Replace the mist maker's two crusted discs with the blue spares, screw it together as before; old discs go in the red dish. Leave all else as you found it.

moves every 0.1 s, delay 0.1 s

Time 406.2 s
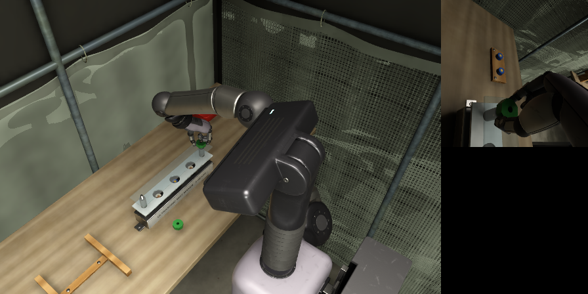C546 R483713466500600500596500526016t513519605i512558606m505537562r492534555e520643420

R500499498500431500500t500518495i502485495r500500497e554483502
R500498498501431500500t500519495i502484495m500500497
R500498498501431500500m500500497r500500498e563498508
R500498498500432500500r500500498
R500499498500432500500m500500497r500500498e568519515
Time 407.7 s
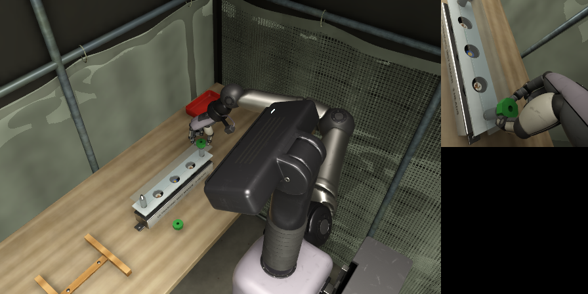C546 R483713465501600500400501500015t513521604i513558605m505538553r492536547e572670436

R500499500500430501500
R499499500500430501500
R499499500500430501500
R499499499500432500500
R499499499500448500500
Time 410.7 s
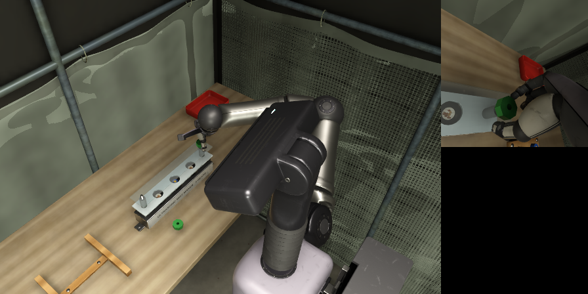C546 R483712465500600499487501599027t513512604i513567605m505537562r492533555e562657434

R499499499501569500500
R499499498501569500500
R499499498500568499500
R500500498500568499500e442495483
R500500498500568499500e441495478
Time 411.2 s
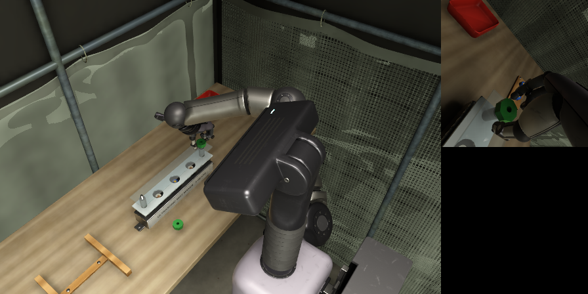C546 R483712466499600499575501566027t513512604i513567605m505537562r492533555e537649431

R499498498501567500500e444498476
R498496498501551501500
R497497499501529501500e477503491
R499498499
hold
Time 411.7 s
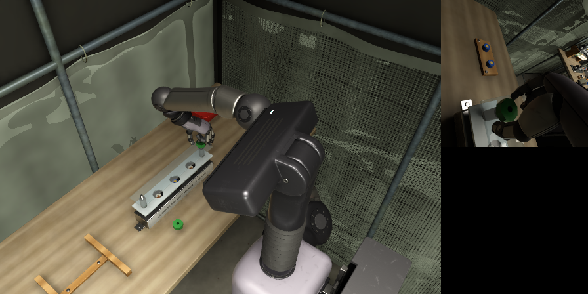C546 R483712465500600500600500491027t513512604i513567605m505537562r492533555e518649424

R500499498500501500500
hold
R500499499
hold
Rt500507500i500493500
R500499498500498500500t500512500i500488500
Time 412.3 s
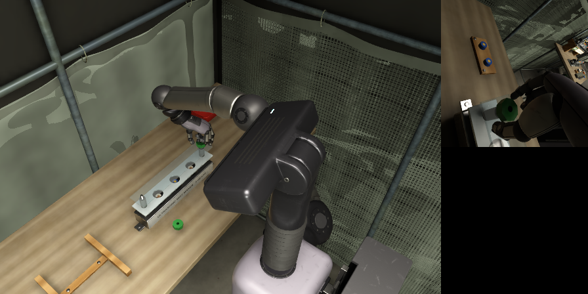C546 R483712466500600500599500487027t513512604i513566605m505537562r492533555e516649424

R500499498500490500500t500512500i500488500e499492492
R500499499501470500500t500511500i501488500
R500499499501451500500t500503499i501496499
R501499498501438500500t501509497i502489496m500500498r500501498
R501499499500433500500t501516495i503483494m500500497r500500497e538472490
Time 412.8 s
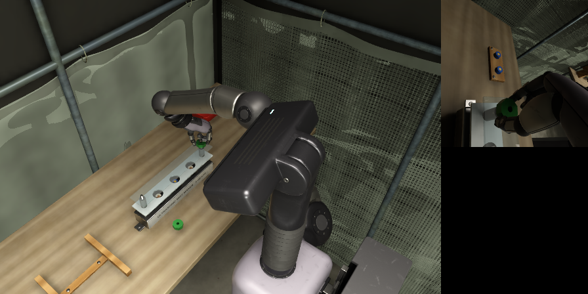C546 R483712466500600500597500523016t513519605i513559606m505537562r492533555e518644420

R501499499500432500500i502484495e549479498
R500498499500431500500t501519495i502484496m500500497r500500498e556486504
R500498498501431500500r500500498
R500498498501431500500m500500497r500500498e564500509
R500499498501431500500
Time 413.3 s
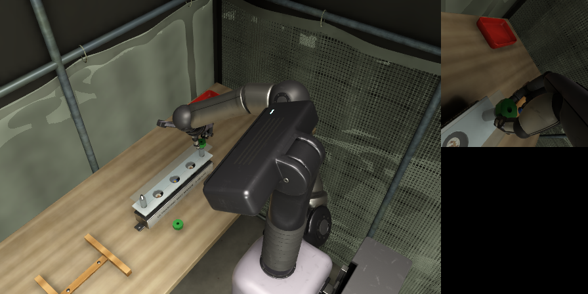C546 R483712466500600500536500593015t514519605i513556605m505537558r492534551e537636419

R500499498500431500500i502484495m500500497r500500498e569522516
R501499498500432500500
R501499498500432500500e563544521
R500499499501433501500t499517495m500500498r500501498e557561527
R500499499501434501500e546579532
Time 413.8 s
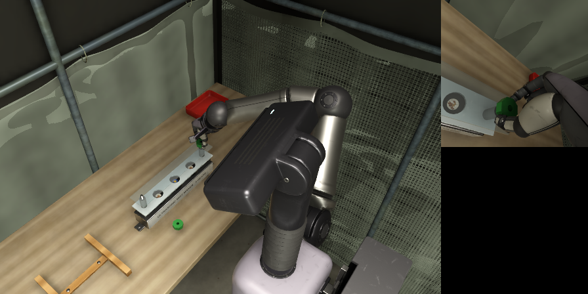C546 R483712465501600499443501582014t514521604i512558606m505537555r492534549e563644424

R500499500501435501500e529581530
R501499500500434501500i504481494m500501499r500501499e509565524
R502499501500433500500
R502499500500432501500
R501499500501431501500
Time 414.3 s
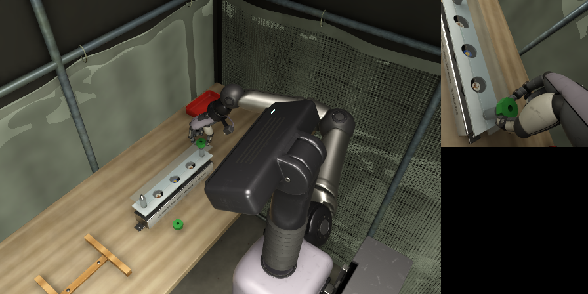C546 R483712465501600499400501503015t513521604i514558606m505538553r492535547e574670435

R500498499500430502500
R500498499500430501500
R500499499500430501500
R500499499500430501500
R500498499500435500500
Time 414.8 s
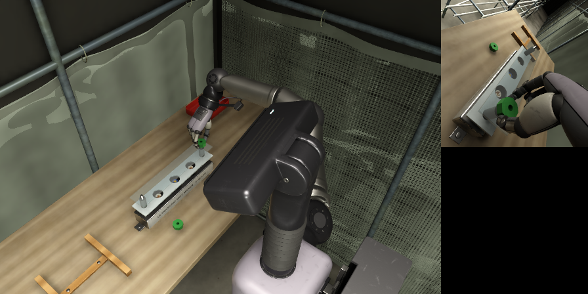C546 R483712465500600500441500419014t512522604i515559606m505538552r492535547e555667440

R500498498500454500500t502514496r500501500
hold
hold
hold
Rt503516496i501481494
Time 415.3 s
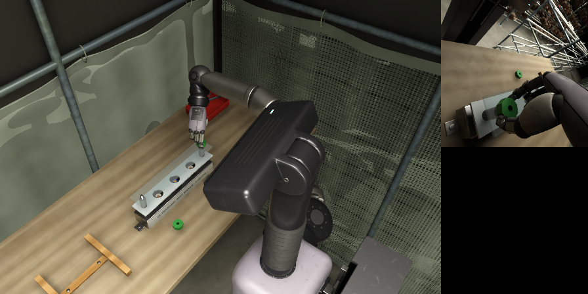C546 R483712465499600499487499401015t512521604i515558606m505538552r492536547e538668440

Rt503515496i501482494
R500498499t501507498i500491498
R500499499501502500500t499500500i501500500
R500499499501516500500t500499500i501502500
R500499499500536500500t500498500i501503500
R501499499500554500500t500496500i500503500e555501501
R501499499499564500500t501493500i500507500m500499503r500499502
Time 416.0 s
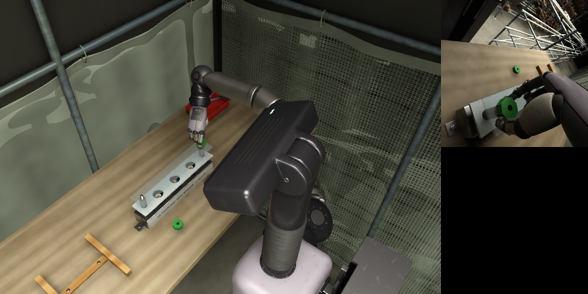C546 R483712466499600501472500404018t512519604i515561606m505538552r492536547e542667440

R500498498499567500500i499506500m500499506r500498505
R499498498499568501500i498504500m500498506r500498506
R499498498500569501500i498501500m500499506r500498505
R499499498500569501500m500500504r500499504e546511488
R498498497500567502500m500501503
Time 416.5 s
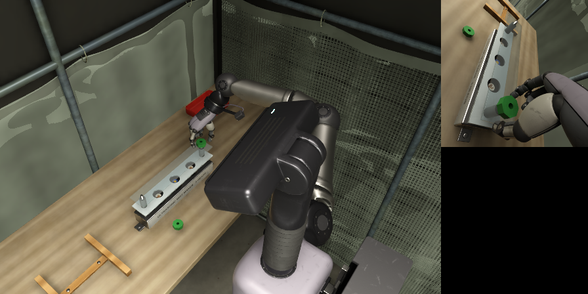C546 R484712466501600501406502465027t513513604i513567606m505536559r492534553e567668437

R497498497499565502500
R497498498500565502500e509501496
R498499499500566502500e498498500
R499499500501568502500e486488502
R499498501501569501500
